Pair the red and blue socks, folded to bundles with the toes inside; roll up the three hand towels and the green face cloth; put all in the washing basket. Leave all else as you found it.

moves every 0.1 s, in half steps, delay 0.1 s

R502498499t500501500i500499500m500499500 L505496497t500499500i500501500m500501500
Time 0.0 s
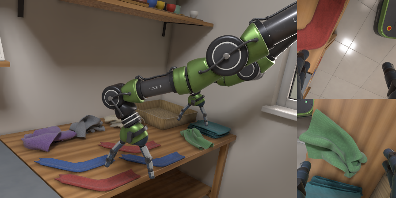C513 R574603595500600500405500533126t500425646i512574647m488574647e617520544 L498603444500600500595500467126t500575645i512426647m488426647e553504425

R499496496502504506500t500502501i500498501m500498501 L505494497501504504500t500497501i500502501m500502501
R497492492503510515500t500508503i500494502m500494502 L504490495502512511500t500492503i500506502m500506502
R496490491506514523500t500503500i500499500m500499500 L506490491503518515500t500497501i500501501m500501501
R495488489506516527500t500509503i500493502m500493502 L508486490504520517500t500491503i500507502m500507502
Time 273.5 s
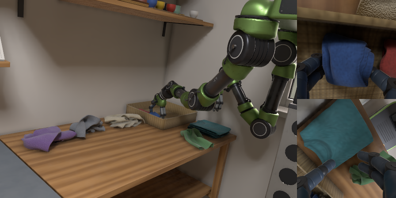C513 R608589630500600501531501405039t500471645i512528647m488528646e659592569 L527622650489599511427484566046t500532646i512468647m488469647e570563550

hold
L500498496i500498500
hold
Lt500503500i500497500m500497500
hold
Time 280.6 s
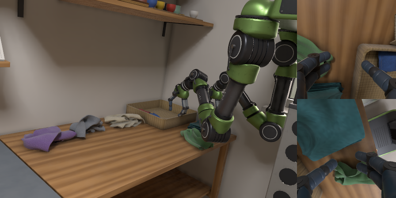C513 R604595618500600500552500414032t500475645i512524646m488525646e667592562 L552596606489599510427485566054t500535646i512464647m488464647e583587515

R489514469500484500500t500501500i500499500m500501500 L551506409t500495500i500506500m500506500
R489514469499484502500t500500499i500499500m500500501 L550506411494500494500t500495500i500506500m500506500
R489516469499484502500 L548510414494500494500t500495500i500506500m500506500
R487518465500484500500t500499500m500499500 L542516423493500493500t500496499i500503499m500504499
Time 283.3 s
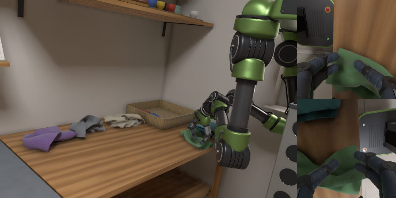C513 R602619592495600493572499430027t500477646i512522647m488522647e695586553 L581619568505600506426500567026t500522645i512478646m488479646e588592472

R502530494 L507532497t500501501
R502526497 L504526498
R502516497
L501508498
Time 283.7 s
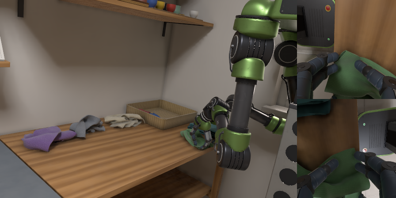C513 R602625590494600493572499430028t500477646i512522647m488522647e698585553 L582625568506600506426500567028t500523646i512478646m488478646e588591469

hold
hold
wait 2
R501500498
R501504498 L500502500
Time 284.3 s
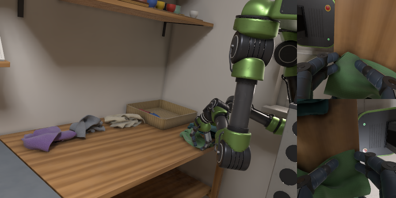C513 R602626590494600493572499430028t500477646i512522647m488522647e698585553 L582626568506600506426500567028t500523646i512478646m488478646e588591469

L500504500
R498506499 L500506500
L501508498
Rt500502500i500499500m500499500 L500506500t500498499i500502500m500502500
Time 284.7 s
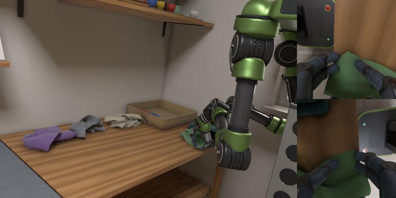C513 R602626590494600493572499430028t500477646i512522647m488522647e698585553 L582627568506600507426500567028t500523646i512478646m488478646e588591469

R497504501t500505498i500497499m500496499 Lt500494498i500503499m500503499
Rt500509497i500494498m500493498 L498504503t500488496i500508498m500507498
R496504502t500513495i500489497m500490497 L495504504t500482493i500514496m500513496
R495502504t500513495i500489497m500490497 Lt500479490i500518494m500517494
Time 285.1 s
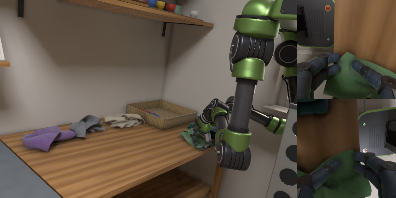C513 R602627590494600493572499430017t500483644i512519645m488517646e698585553 L582627568506600506426500567016t500515643i512482645m488482645e588591469

Rt500516493i500486495m500487495 L496502502t500483492i500516495m500515495
R498500503t500515493i500487495m500487495 L496502502t500490496m500510497
R496502502t500510496i500490497 L496502502t500492498
R496506502t500506498m500494499 L498504503t500491497i500510497
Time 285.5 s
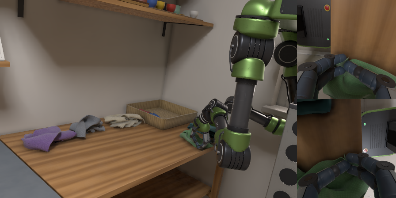C513 R601627591494600493572499430000t500498638i512508642m488505641e697585553 L581627569506600506426500567000t500504639i512491643m488492642e588592469

R496506502i500492498 L498506503m500509497
R496506502t500508497i500490497m500493498 L498506503t500489495i500512496m500511496
R495508504t500509496i500489496m500492497 L495506504t500488494i500514495m500512495
R494506506t500510495i500488496m500491496 L495504504
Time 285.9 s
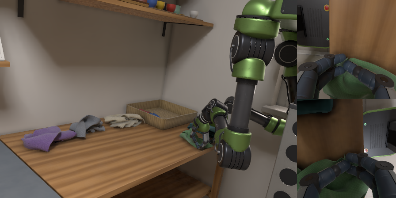C513 R601627591494600493572499430000t500498639i512507643m488504643e696585553 L581627569506600506426500567000t500503640i512491644m488492643e588592470

R494506506t500511494i500487495m500490495 L494504506t500487493
R494504506t500512494i500486495 L494506506i500515494m500512495
hold
L496504502
